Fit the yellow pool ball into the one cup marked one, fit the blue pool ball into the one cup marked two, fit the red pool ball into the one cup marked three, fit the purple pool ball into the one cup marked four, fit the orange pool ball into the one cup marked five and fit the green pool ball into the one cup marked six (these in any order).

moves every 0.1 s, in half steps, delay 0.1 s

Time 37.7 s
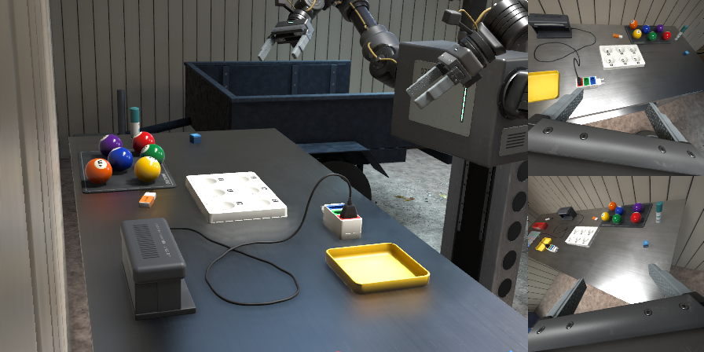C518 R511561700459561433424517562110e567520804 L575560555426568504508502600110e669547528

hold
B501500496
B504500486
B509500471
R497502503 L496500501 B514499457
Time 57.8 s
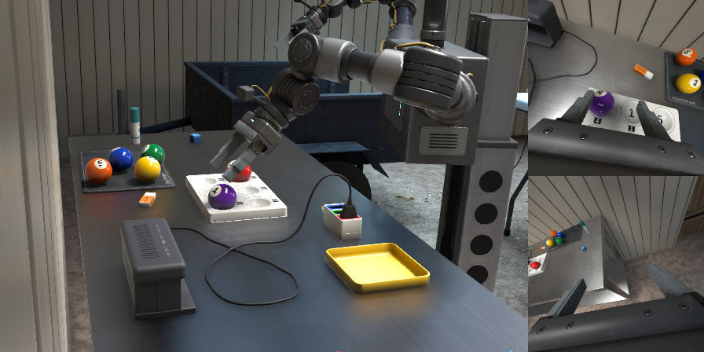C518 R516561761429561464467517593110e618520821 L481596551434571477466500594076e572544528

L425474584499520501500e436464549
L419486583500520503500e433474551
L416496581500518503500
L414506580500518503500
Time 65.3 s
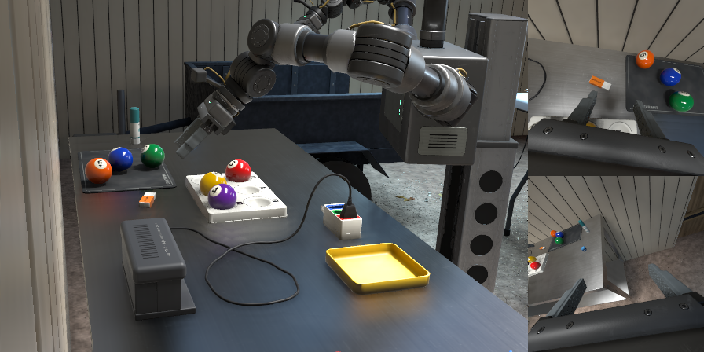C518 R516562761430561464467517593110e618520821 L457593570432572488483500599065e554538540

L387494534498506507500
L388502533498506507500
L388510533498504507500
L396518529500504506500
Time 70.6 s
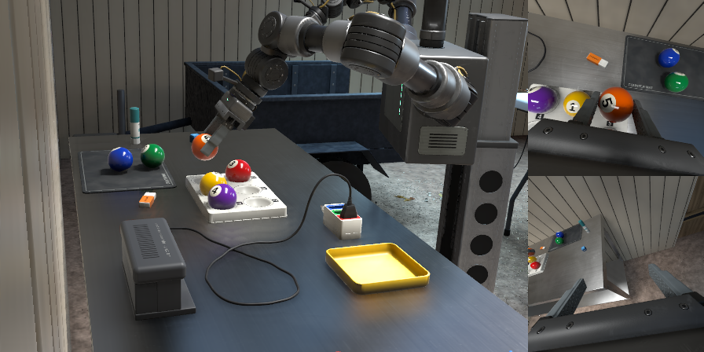C518 R516561761430561464467517593110e618520821 L471595579440579485477500597056e552533544

L503526500
L501554501
L501570501
L500562500
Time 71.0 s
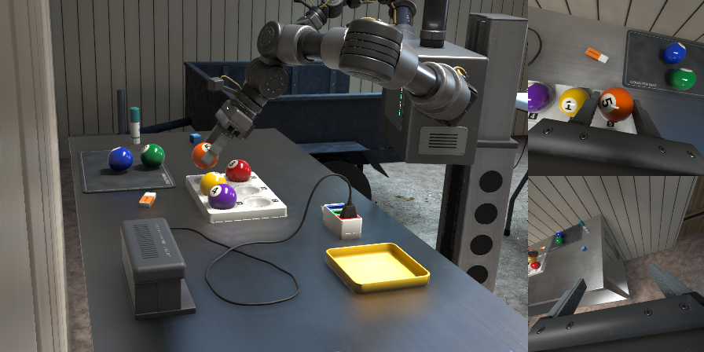C518 R516561761430561464467517593110e618520821 L471602579440579485477501597056e551536544

L501546499
L503528500
L501512501
hold
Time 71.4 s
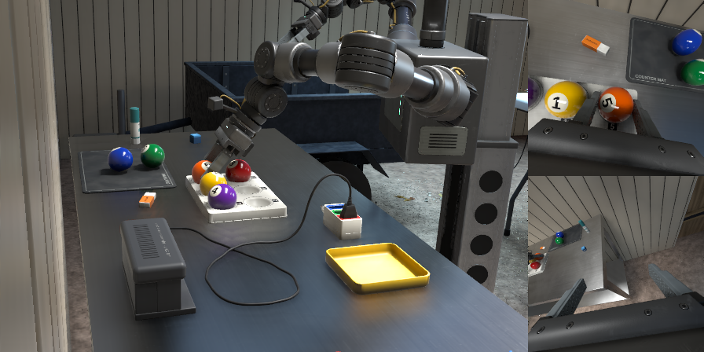C518 R516561761430561464467517593110e618520821 L471610579440579485477500597056e549542543

hold
L500500500500500500514
L500500500500500500509
hold
hold
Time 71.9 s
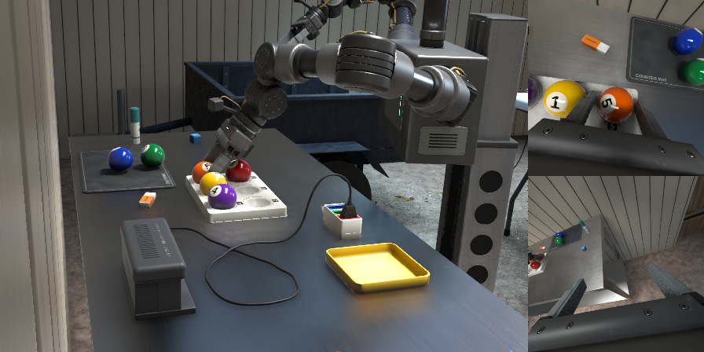C518 R516561761430561464467517593110e618520821 L471611579440579485477500597070e549542543

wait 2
L501496499
L506476503
L508454509500502500500e510466507
L496432528500508503500
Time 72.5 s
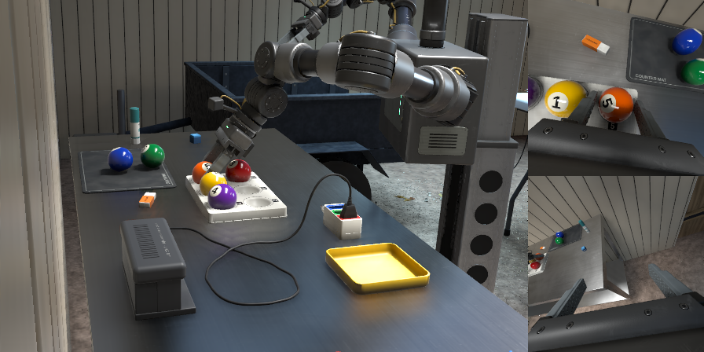C518 R516561761430561464467517593110e618520821 L471609579440579485477500597065e549541543

L480424549500514506500
L457434565501518507500
L441452571500520508500
L431472575500522508500
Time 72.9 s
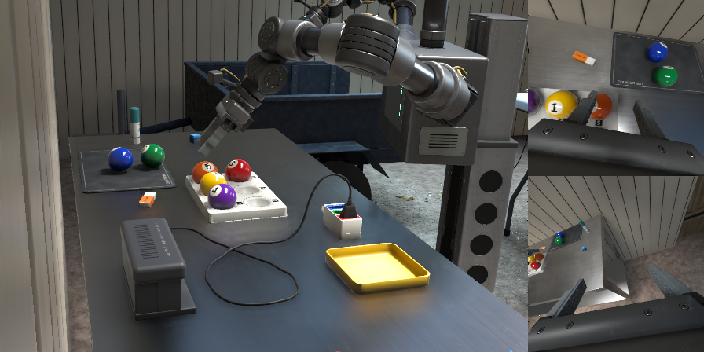C518 R516561761429561464467517593110e618520821 L466595590436576492487499599065e547533549

L427484577500522508500
L422496575500522508500
L424508571500522508500e457514545
L433518560500520508500
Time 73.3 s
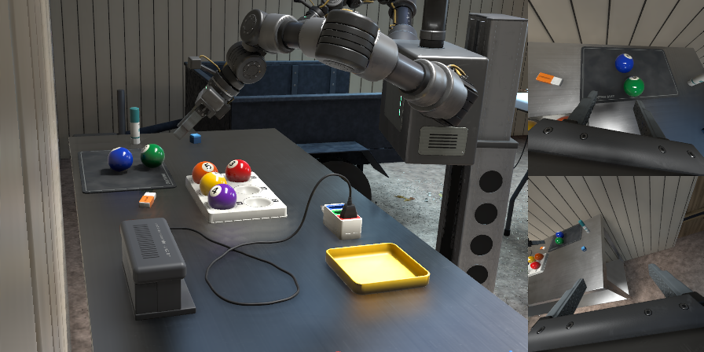C518 R516561761429561464467517593110e618520821 L454592603432573500500500600065e540534556

L446522545500516508500
L468520524
L485514511501504504500
hold
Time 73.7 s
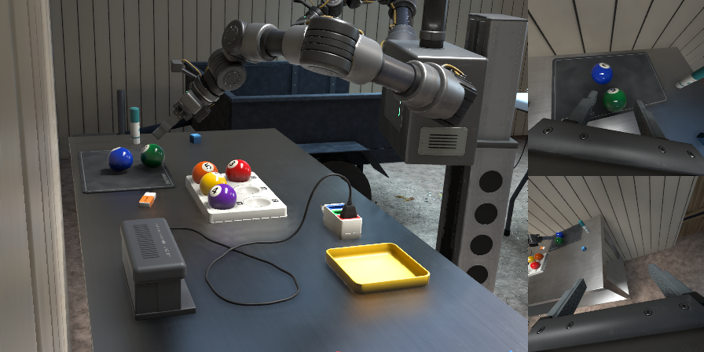C518 R516561761430561464467517593110e618520821 L442596612429570507510500599065e533538563

L500502500501502501500
hold
hold
L490526501500500500511
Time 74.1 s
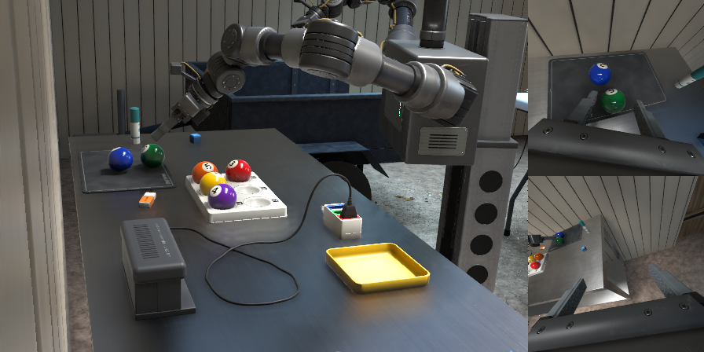C518 R516561761430561464467517593110e618520821 L442596613429570508511500599065e533538562

L480552502
L474570502
L476564501
L484544501
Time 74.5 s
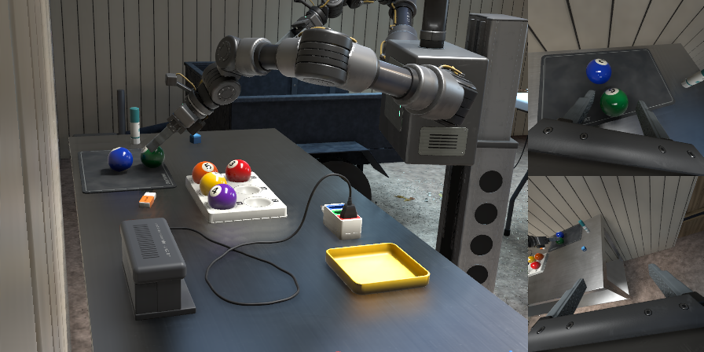C518 R516561761430561464467517593110e618520821 L439605613429570508511500599076e531544564

L491522503
L499508501
hold
hold
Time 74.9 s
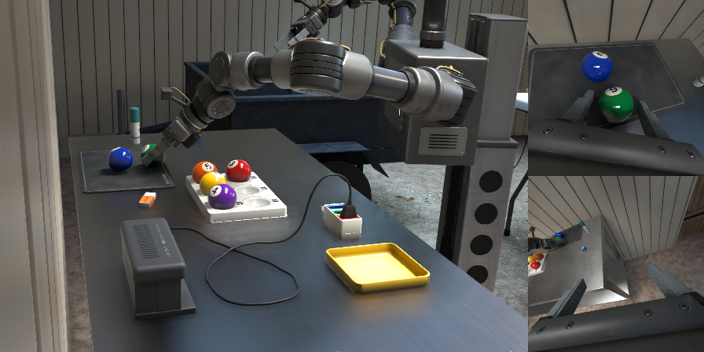C518 R516561761430561464467517593110e618520821 L437611613429570508511500599076e529548564

L499500499
hold
L500500500500500500460
L501500501500500500460
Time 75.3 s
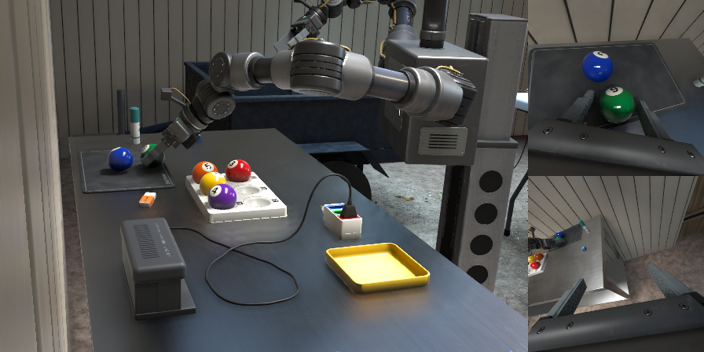C518 R516561761430561464467517593110e618520821 L437611613429570508511500599076e529548564

L500500500500500500460
L500500500500500500460
L500500500500500500490
L500500500500500500490
L504486496500498500490
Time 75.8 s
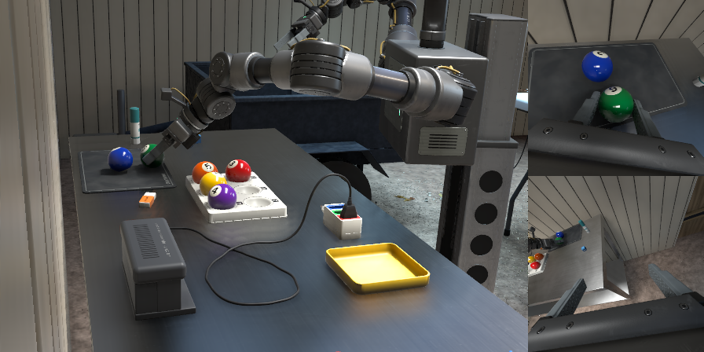C518 R516561761430561464467517593110e618520821 L437611613429570508511500599056e529548564

L513464491
L528440477500494500500e523456484
L549430462500490497500
L566432447500488497500
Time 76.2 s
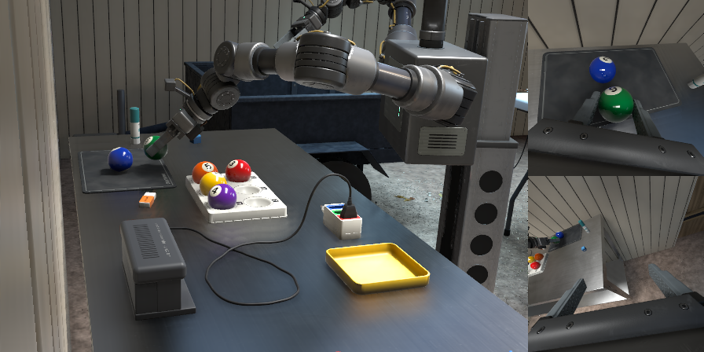C518 R516561761430561464467517593110e618520821 L440604610429570506509500600056e531544563

L577444439500486497500
L580458434500486497500
L584470432499486496500
L586480431499486496500
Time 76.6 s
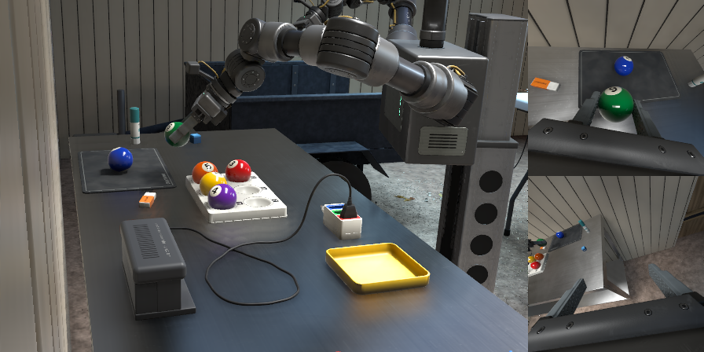C518 R516561761430561464467517593110e618520821 L457593597430571499499499600056e544535550

L589486428499486496500e567488446
L589492428502486496500e570494446
L590498427502486496500e570500449
L589504428500486497500e572500452
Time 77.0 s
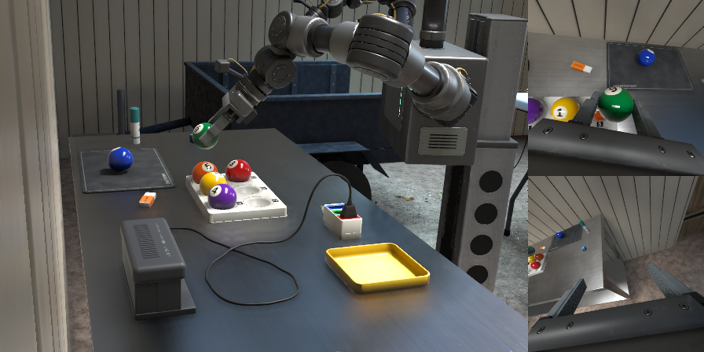C518 R516561761430561464467517593110e618520821 L473591585431573494490499600056e554534542

L589510428499486496500e575500455
L582514435499486496500e568510459
L570518446500488497500e555520465
L548518461500492497500
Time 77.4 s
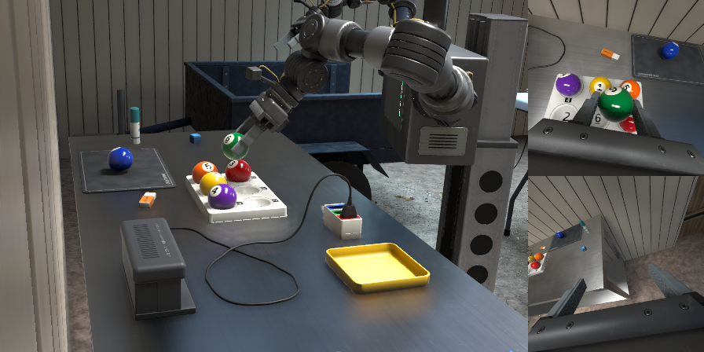C518 R516561761430561464467517593110e618520821 L489593571434574487481500598056e569535533

L528512477
L510506490499498499500
L504502499500498500500
hold
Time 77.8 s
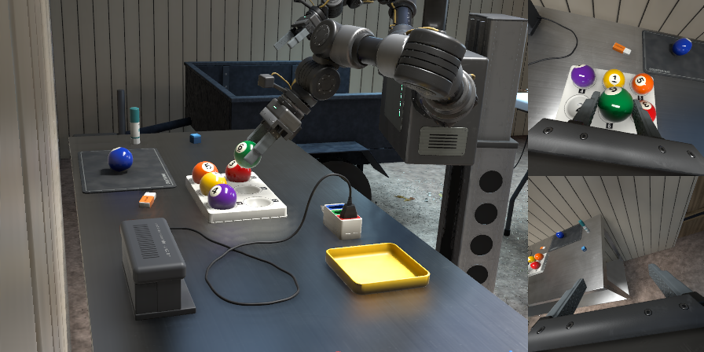C518 R516561761430561464467517593110e618520821 L494595567435574485478500598056e574538529

hold
hold
L501526499
L503554500
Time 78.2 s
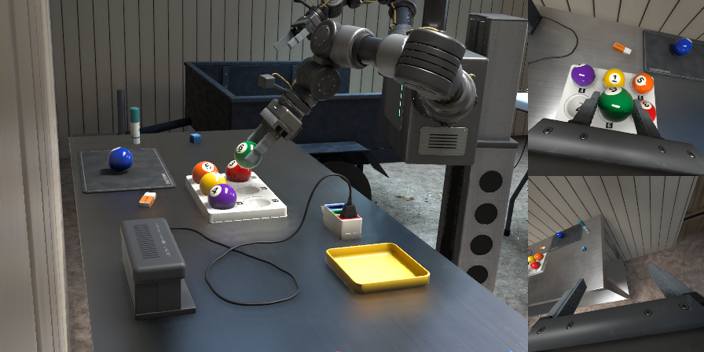C518 R516561761430561464467517593110e618520821 L494595567435574486478500598056e574538529

L503570500
L500562500
L500546500
L501528501
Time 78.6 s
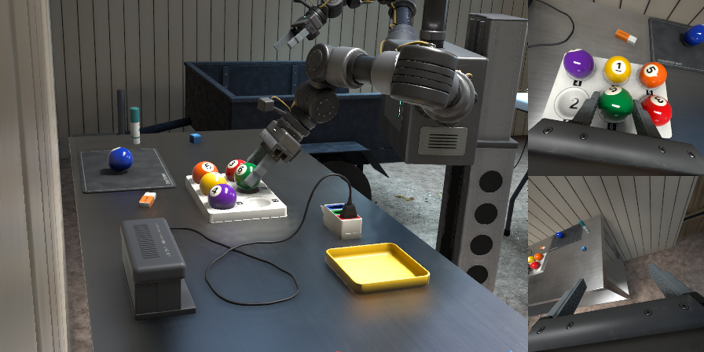C518 R516561761430561464467517593110e618520821 L494609567435575485478500598056e572545527

L501512501
hold
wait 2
L500500500500500500514
L500500500500500500509
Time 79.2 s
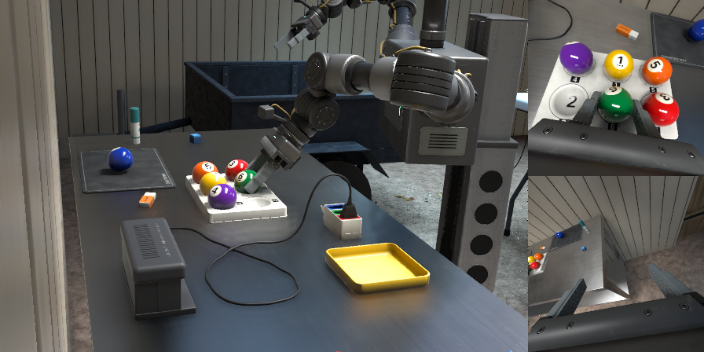C518 R516561761430561464467517593110e618520821 L495611567435574486478500598056e572546527

hold
hold
L501486501
L505460506e504470507
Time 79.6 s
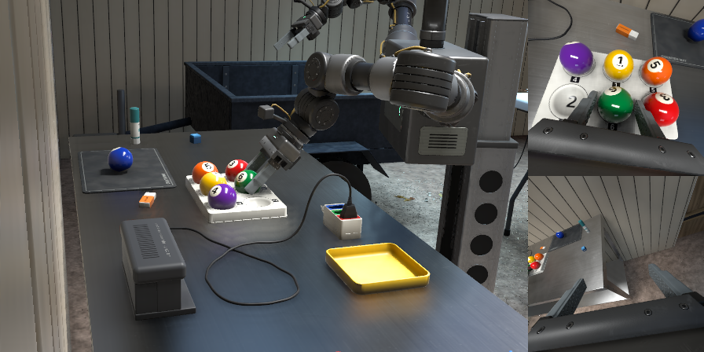C518 R516561761430561464467517593110e618520821 L495610567435574486478500598065e572546527

L489438521499502501500
L458430537499506501500
L425440551499510501500
L403454555500512503500
